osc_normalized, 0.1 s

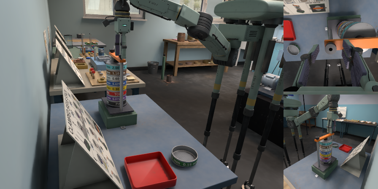R 856 19 370, 0 0 -100, -6 -100 0, 56. Base. Camera 1114 874 525, -36 -86 -37, -93 37 5

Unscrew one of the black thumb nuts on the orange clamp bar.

[-0.002, -0.002, 0.001, -0.002, 0.000, -0.337, 0.06, 0.000, 0.000, 0.000]
